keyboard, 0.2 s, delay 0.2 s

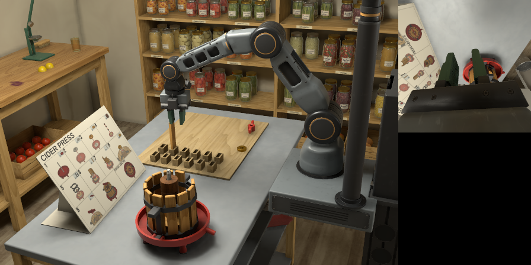R -112 707 1553, 0 100 0, 98 0 -21, 26. Base. Camera 971, -2 44 90, 100 5 0

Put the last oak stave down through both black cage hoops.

> a9 f15 w50 e3
